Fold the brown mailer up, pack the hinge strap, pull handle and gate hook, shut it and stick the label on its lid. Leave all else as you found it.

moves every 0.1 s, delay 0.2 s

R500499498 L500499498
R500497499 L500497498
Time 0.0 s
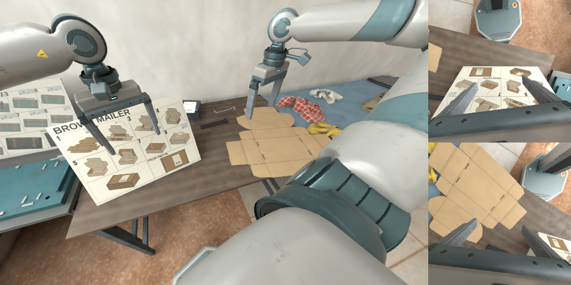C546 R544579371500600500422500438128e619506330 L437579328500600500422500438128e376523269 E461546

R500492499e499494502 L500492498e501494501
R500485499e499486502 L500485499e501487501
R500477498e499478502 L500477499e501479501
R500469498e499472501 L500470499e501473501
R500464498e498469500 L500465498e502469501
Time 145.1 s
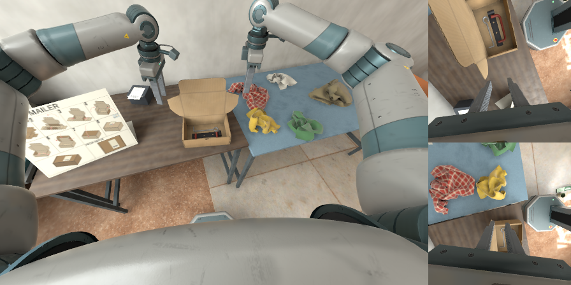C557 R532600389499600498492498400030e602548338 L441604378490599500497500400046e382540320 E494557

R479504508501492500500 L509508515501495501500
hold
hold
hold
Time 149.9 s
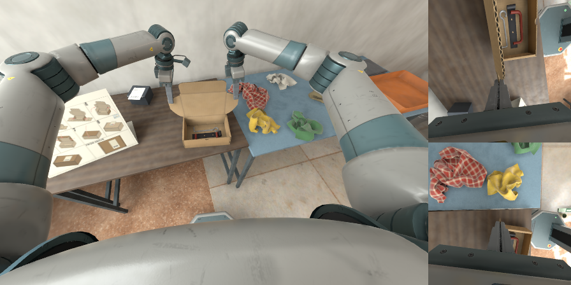C557 R526619396512599499510498401001e585556344 L445619389488599497509499400002e395548327 E494557

R500499494501511500500 L502500494501489500500
R500499488501523500500e501500500 L503500489501478500500
R498499483502536500500e502504499 L505500484501465500500
R496499480501544500500e501505499 L508500481501457500500
R493499479501549500500 L511500480501451500500
R490499479500552500500 L514500481500447500500
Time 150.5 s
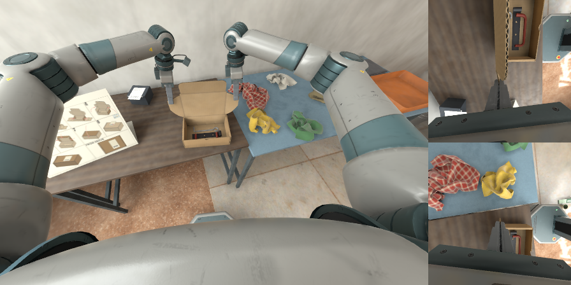C557 R526619394512599498491499400001e586556344 L445618386488599496527499404002e394549327 E494557

R487499479500554500500 L517500482500446500500
R484499481500555500500e497497501 L520500484500445500500
R482500482501555501500e498495501 L522501486501445500500e503504502
R480501483504554501500e501498500 L523502487504445499500
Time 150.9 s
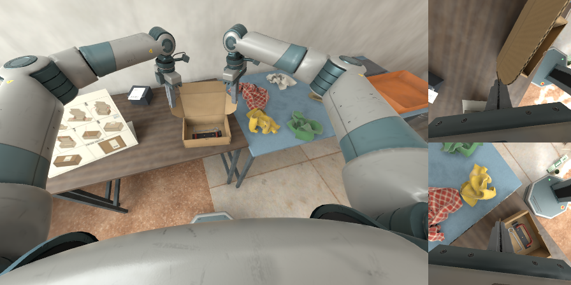C557 R523619388510599493441500419001e586558344 L449619381491599491573500431002e393550327 E494557

R481504482509550503500e511505496 L523505485509449498500
R482507479514545505500 L522508483515454498500
R487511477520536507500 L518512479521463497500
R491515474524526507500 L514516476525473497500
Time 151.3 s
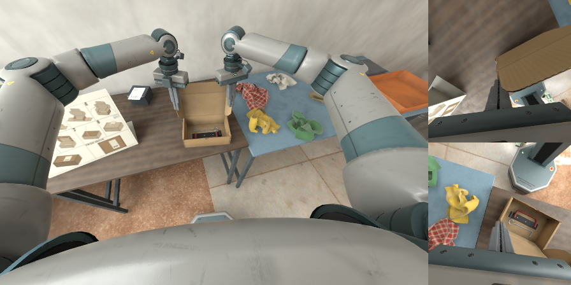C557 R517619382504600492406501466001e587557343 L455619376497600492599501483002e392551326 E494557

R496519474528515507500 L509520475529484498500
R499522474530508506500 L505523475530492500500
R501522477529502504500 L503524477529498502500
R502521480526500503500 L501522479526500502500
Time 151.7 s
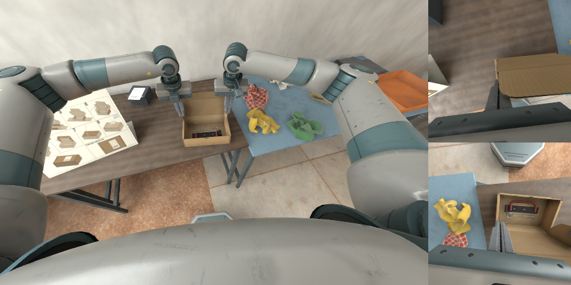C557 R514624375498598517400498498001e597562340 L460624370499598518599498516002e384554322 E494557

R502517484521498501500 L501518483521501502500
R502513488517498501500 L500515487516502502500
R501508492 L500509492510501502500
hold
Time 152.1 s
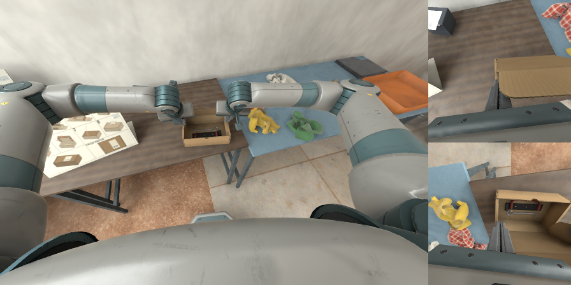C557 R514631369495589546400495498001e602571335 L461631364496588547599495516002e380562318 E494557

R500500498502500500500
hold
hold
hold
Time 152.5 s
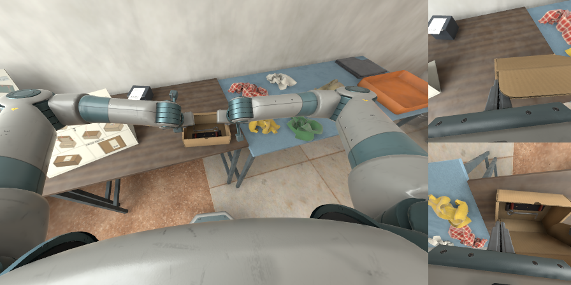C557 R515633368494584554400495496001e603574334 L461633363496584554599496515002e380565318 E494557

R500498498500500500516
hold
hold
hold
R501498498
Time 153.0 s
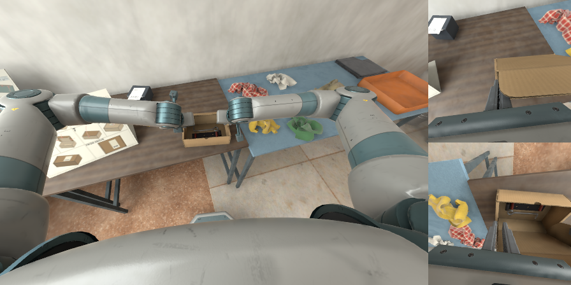C557 R515633368494584554400496496017e603574334 L461633363496584554599496515002e380565318 E494557

R501488492e501492502
R502478485e502488503
R504471481e504485503
R510472482e507485500
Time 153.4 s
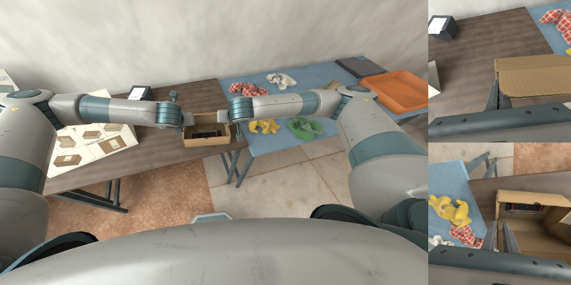C557 R515632367494584554400495496017e603574334 L461633363495584554599496515002e380566318 E494557

R524480489e523487491
R537488497499500501500e538486481
R539494513491502507500
R532495527483504515515
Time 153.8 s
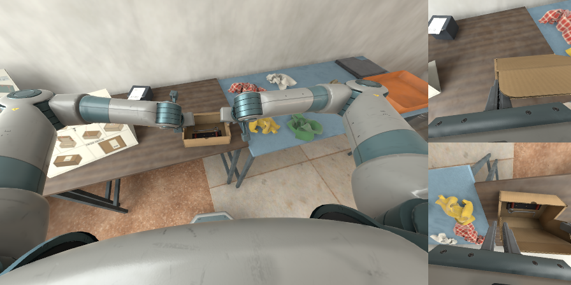C557 R519624362494584554400495496017e606569334 L461633363496584554599496515002e381566318 E494557

R520495540476506521500
R510496545474507525519
R501498548473508526500
R493502547473508527518
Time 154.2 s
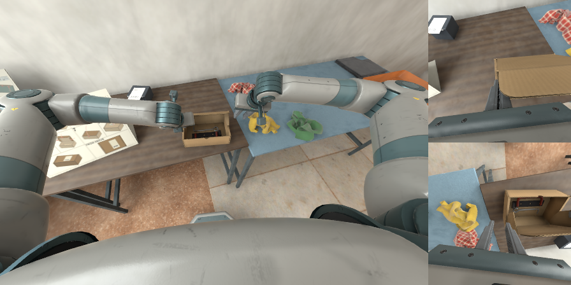C557 R529623370483591538402481502047e621564326 L461633363495584554599496515002e380565318 E494557

R484509540473508527500
R475515531473508527515
R468522515474507525500
R463525501477507523500
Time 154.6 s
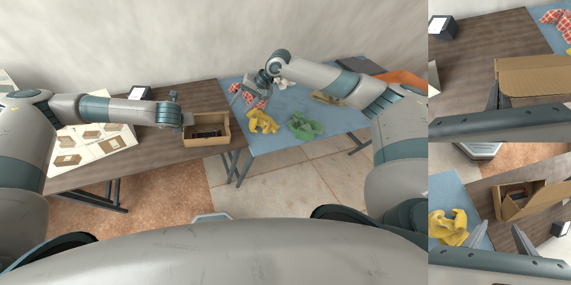C557 R526624385459590513412457520081e622566324 L461633362495584554599496515002e380565318 E494557

R462527489484505516500
R464527484491503509500
R472524486e486516503
R481522491
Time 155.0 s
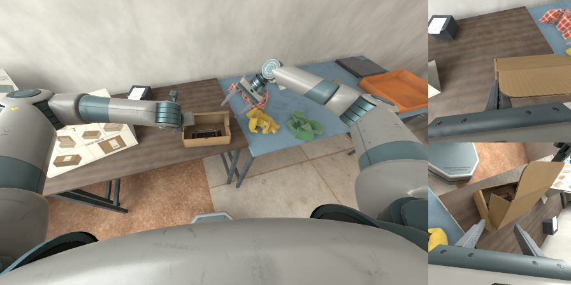C557 R515633386440580495425445537083e615576326 L461633362495584554599496515002e380565318 E494557

R489519495
R493517497
R496512498
hold
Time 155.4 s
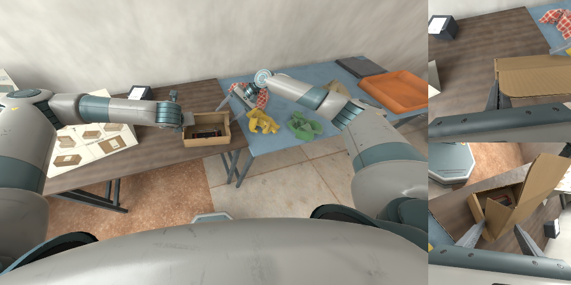C557 R509640383438578494426445539083e612581327 L461633362495584554599496515002e380565318 E494557

hold
hold
R497509498 L500500499501500500516
R496511498501499500500 L500498498
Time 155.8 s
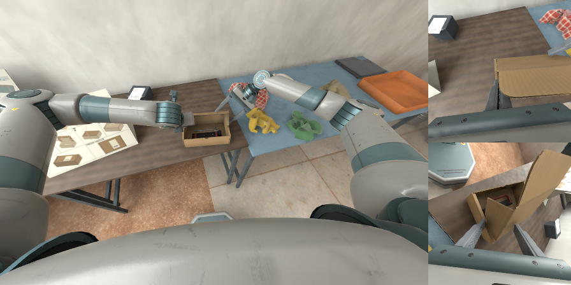C557 R509640383438578494426445539083e611582328 L461633363495584554599496515002e380566318 E494557

L501488492
L500478486e498486502
L498472483
L493473482
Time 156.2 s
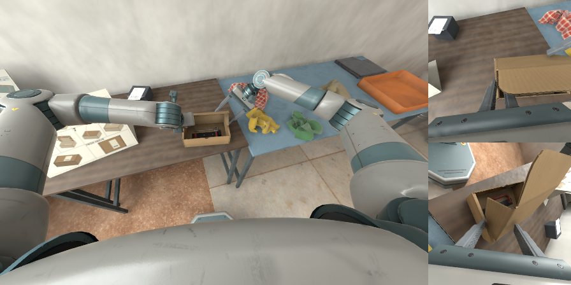C557 R509640384439579493426445539083e610582328 L461632362495584555599496515018e380566319 E494557

L478480485
R496511498501499499500 L465488485498500499493
R495513498502499493500 L471489471490501497500e466484476
R494515498503499487500 L489486453480502495495e477478485
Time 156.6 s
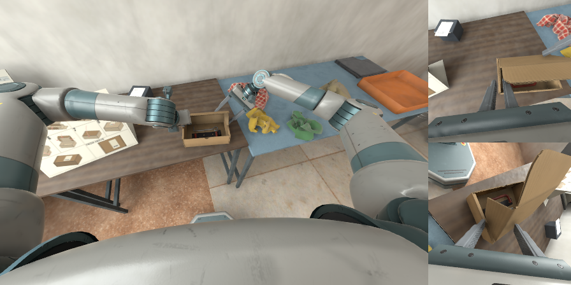C557 R508640384439579493426445539082e609582328 L457624357495584555599496515018e377560318 E494557

R494516498503499483500 L513482443471502493500e496475500
R495517498503499482500 L532482443464503491495e510479510
R495516498503499484500 L550485460461503490500e529486523
R496516498503499486500 L564488479459503489500
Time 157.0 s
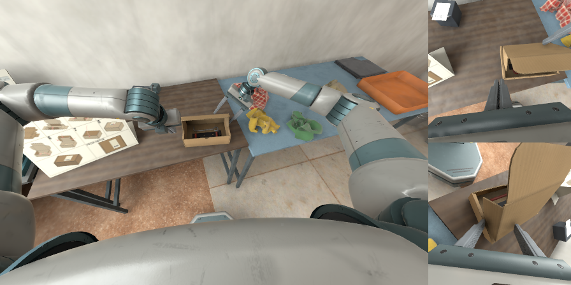C557 R508642384450586494419456538083e607579332 L455620343501593537599493514000e369555313 E494557

R497515498502499490500 L574491496458503489500
L578491507458503488500
L576493512460503489500
L569494513464502489500
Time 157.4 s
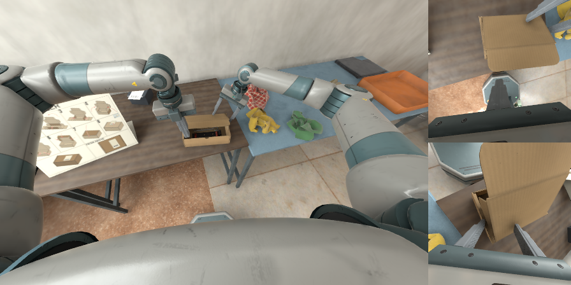C557 R507642384464593495413468537083e600574336 L474616337512599494598489515000e380552321 E494557

L549496510475501492500
L528498506486500495500
L510499502
hold
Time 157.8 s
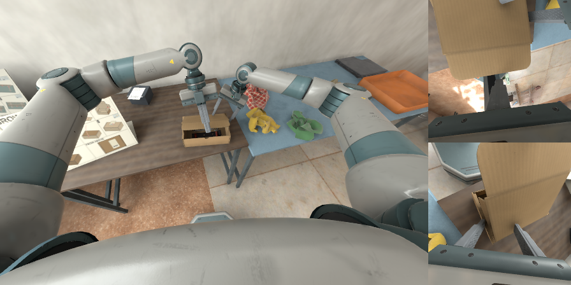C557 R507642383465593495413469537083e599573336 L493614340521588458597486518000e402559330 E494557

hold
hold
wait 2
L498500501
L498501502
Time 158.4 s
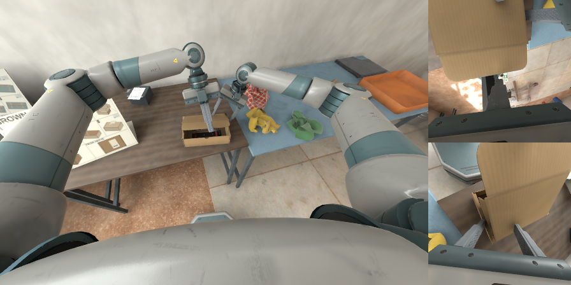C557 R507642383465593495413469537083e599574337 L495614340522587456597485518000e405560331 E494557

hold
hold
hold
hold
L499503504
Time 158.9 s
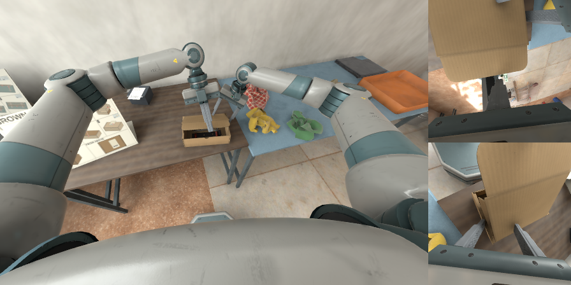C557 R507642383465593495413469537083e599574337 L495614341522587456597485518000e405560331 E494557

L499507507
L499512508
L499516505
L499522501503500500500
L499528498507500501500
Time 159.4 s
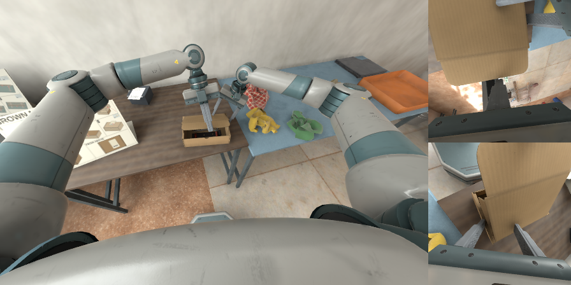C557 R507642383465593495413469537083e599574337 L495617343522587456597485518000e406561332 E494557

L499533501511500501500
L499536504514500501500
L498536510516500501500
L497535515516500502500
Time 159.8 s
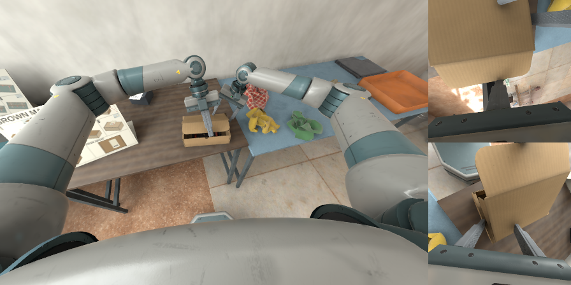C557 R507642384465594496413469538083e599574337 L495625342521590461597484517000e405564331 E494557

L497532521515500502500
L497527524513499501500
L497519520510499501500
hold
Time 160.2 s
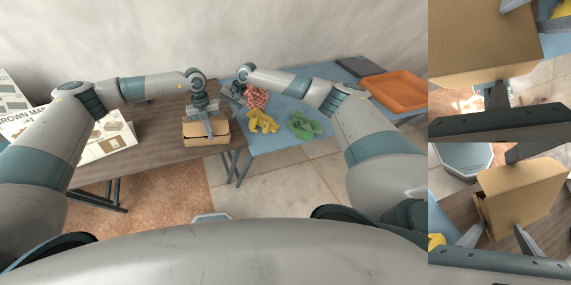C557 R507642384465594495413469538083e599574337 L495636346519595476598484514000e403567330 E494557

hold
hold
L499500502501500500500
hold
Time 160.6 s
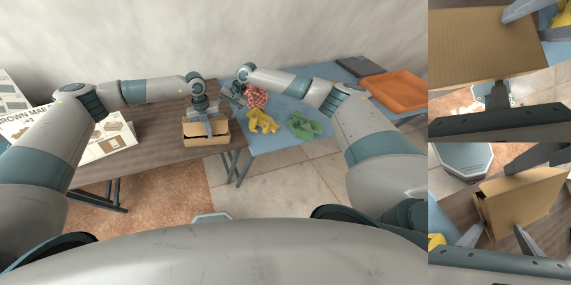C557 R507642384465593495413469538083e599574337 L494639349519597482598483513000e403568329 E494557

L499501503502500500500
L498506509506500500500
L498512515511500501500
R499512498502499500500 L497513518512500501500
R499512498502499498500 L497510516512500501500
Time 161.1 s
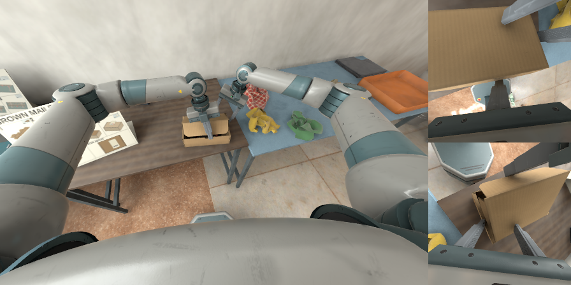C557 R507642384465593495413469538083e599574337 L494640350519597484598483513000e403569329 E494557

R499513499502499497500 L497506510510500501500
R499514499502500495500 L497503504509500501500
R499515499502500492500 L498500499507500501500
R499516499502500490500 L498499496
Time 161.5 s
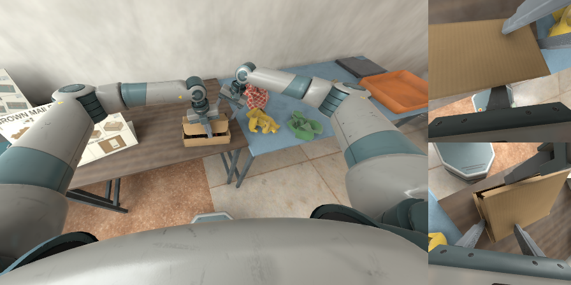C557 R507642384466594496412470537083e599573337 L494644354518598496598483511000e402569329 E494557

R498516498502499489500 L499498495
R499516498501499489500 L499499495
R499515499501499491500
R499514499
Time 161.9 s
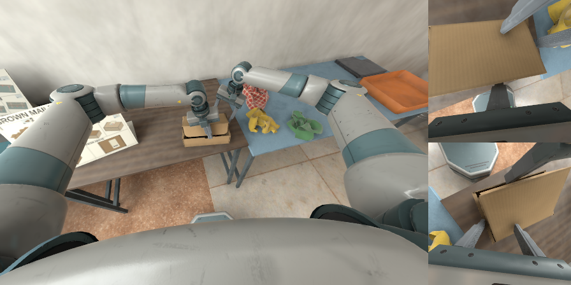C557 R507643384474596497410476537083e595572339 L493644354517599502598483509000e401569329 E494557

hold
hold
hold
hold
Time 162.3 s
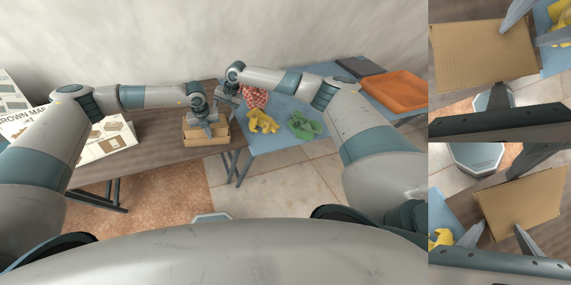C557 R507644384481598497408483536083e592570341 L494644353517599502598483509000e401569328 E494557

R499514498501500496500 L497497483
R499515498502500492500 L493493470
R499517498502500488500 L478483470
R499517499502500486500e473497508 L461472482e461480486
R499517499502500487500e474497507 L446462500500502502500
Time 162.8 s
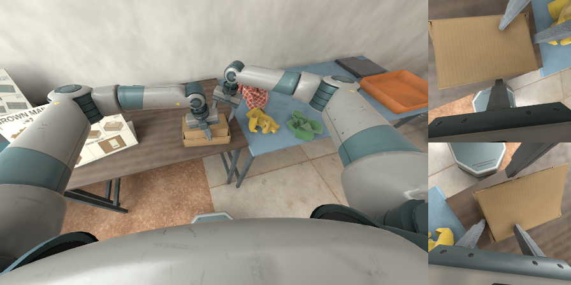C557 R507644383484599498408486536083e590570341 L493643349517599502598483510000e399569328 E494557

R499516499502500490500 L437458515501506505500
R500515499502500494500 L434464530502513511500
R500512499 L433473542504521517513
R501501499 L432485551505526522500
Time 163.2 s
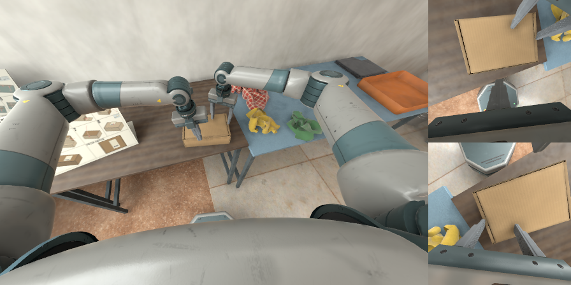C557 R507646383499600499407499536083e582568344 L479634346515599503598484508000e387562323 E494557

R501490499499498500500 L430494556506528524524
R500486499499493504500 L429500557506529525500
R500484498499487507500 L427503556507530525535
R501485497499482510500 L427503554507530526500e501484501
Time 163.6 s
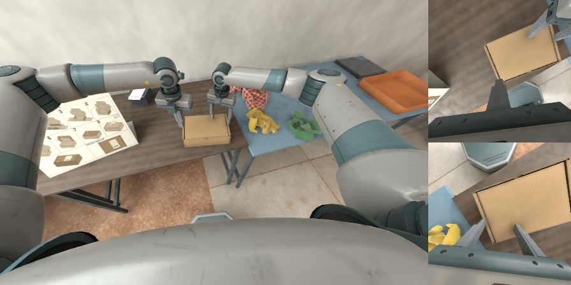C557 R507646383501600500407501536083e581567344 L458627360497600506598504483000e383552322 E494557

R502488497498480512496 L427504554507530526537
R503490498498479512500 L428505555507530526500
R504493499498479512487 L428506556507530525510
R504494498498479512500 L428506557507530525500
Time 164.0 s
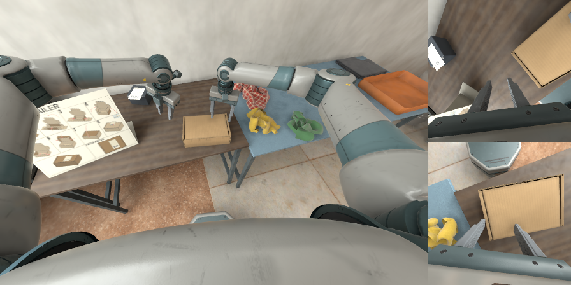C557 R507642382492600498402492520079e587566342 L435628378474595517583531454047e382546321 E494557

R505495497497479512487 L428506556508530525505
R506495496497479512500 L429506555508530525500
R506496496498479513486 L430506554508530524500e488505493
R507497496498479513500e509507495 L431507554507529524500
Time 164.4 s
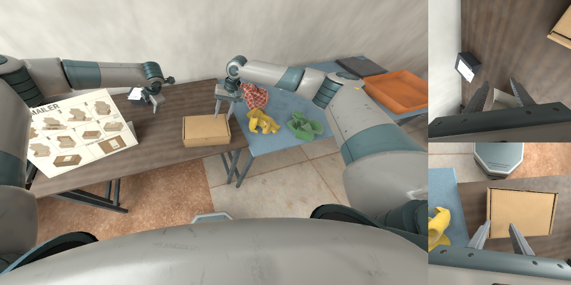C557 R508640382480598492402480498053e593568340 L412631395459584534554553434062e380545319 E494557

R507498496498479512487 L434509553507528523500
R508497497498479512500 L444512547505523519500
R508498497498479512487 L456515539504518514500
R508498497498479512500 L473512526
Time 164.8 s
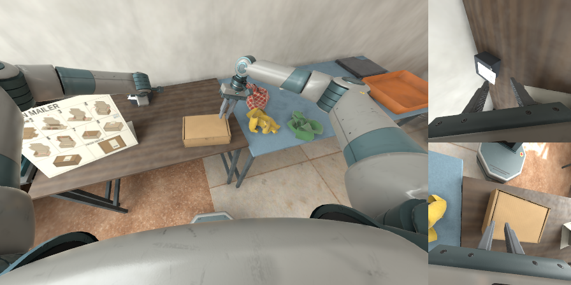C557 R510639381469594484409466476026e597570338 L390633413452569554516567428062e376546316 E494557

R508498496498479512486 L487507514502506504500
R508497496498478512500
R507498496498479512500
R505498496498485509500
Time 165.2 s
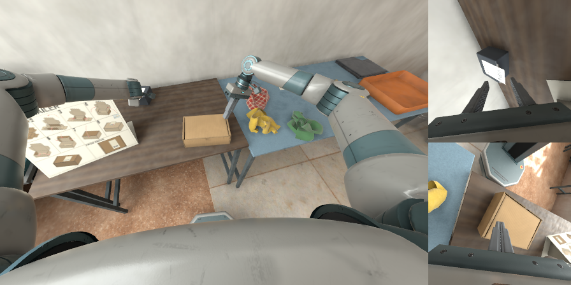C557 R513638380462589474422454458000e598573336 L379637423453562563497570429062e375551316 E494557

hold
hold
hold
hold
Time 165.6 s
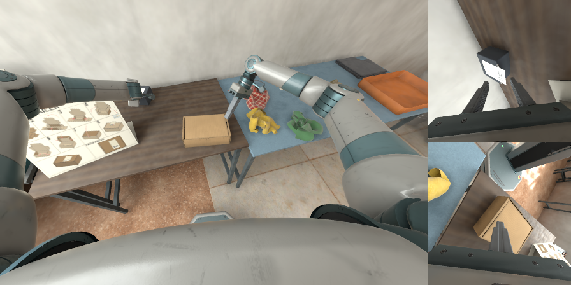C557 R515638380459584465436446446000e596575337 L379637424454561564496571429062e375551316 E494557

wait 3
L502498498
hold
hold
L501498498
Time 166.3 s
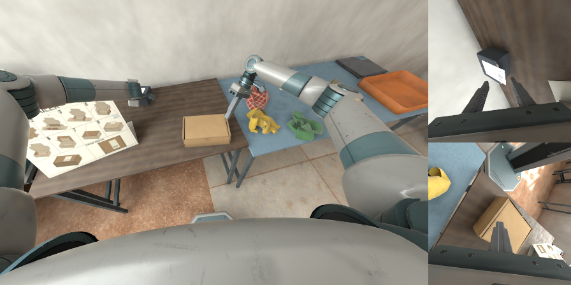C557 R515638379459584464437445445000e596575337 L379637423454561564496571429062e375551316 E494557

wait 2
L494507507
L487514516
L484519520
L486517519
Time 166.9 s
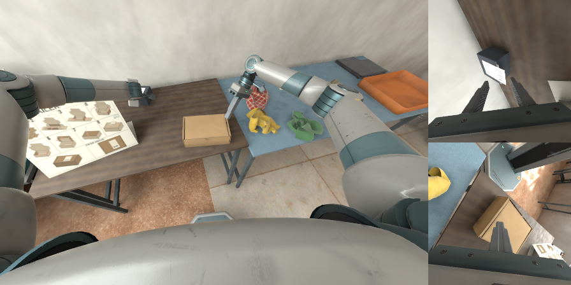C557 R515638379459584464437445445000e596575337 L379637424454561564496571429062e375551316 E494557

L491511512
hold
hold
L500498499500500500460
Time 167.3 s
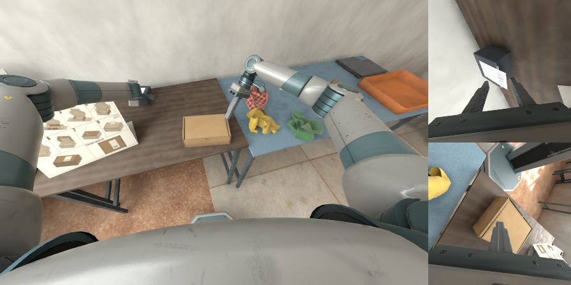C557 R515638379459584464437445445000e596575336 L374643430454561564496570429062e379557318 E494557

L500498499500500500460
L500499499500500500460
L500499499500500500475
hold
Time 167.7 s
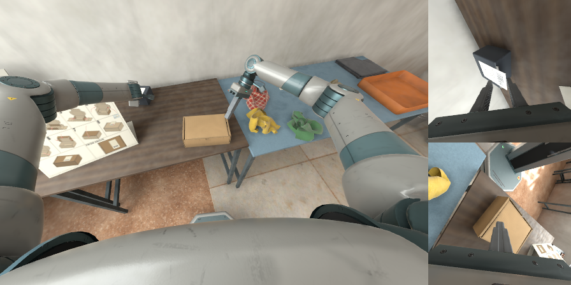C557 R515638379459584464437445445000e596575337 L374644430454561564496571429025e380557318 E494557

hold
hold
hold
L501490500
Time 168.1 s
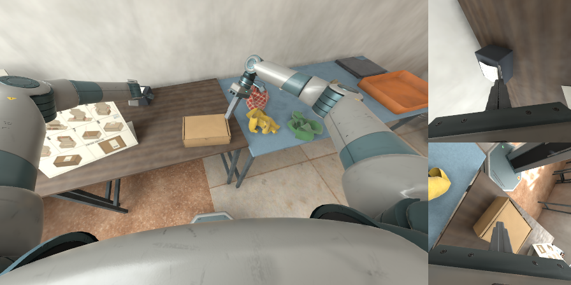C557 R515638380459584464437445445000e596575337 L373643431453560565496572430000e379557319 E494557

L501475505
L501453515
L504438522
L516437515500499500500e512467509
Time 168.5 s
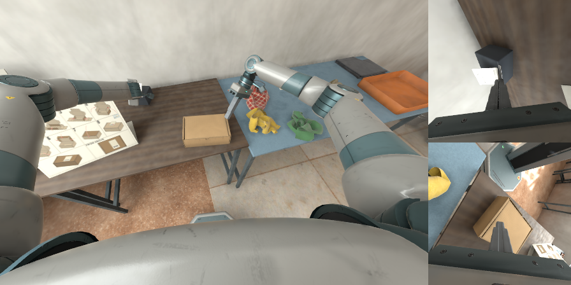C557 R515638379459584464437445445000e596575337 L374641431454561564496571430000e379556318 E494557

L531445502500498500500e513467508
L549463484500498500500
L561479471500497500500
L568491462500497500500
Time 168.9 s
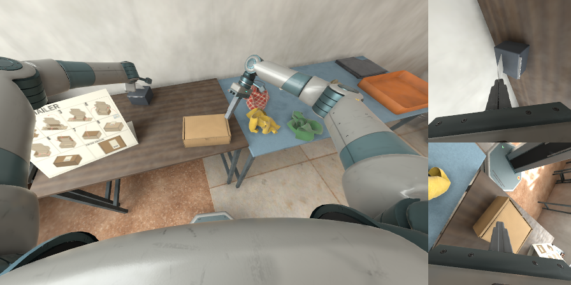C557 R515638379459584464437445445000e596575337 L378623437453561564497571429000e381545320 E494557

L571495459500497500500
L572498458500497500500
L572499458500497500500
L572499458500497500500e534496517
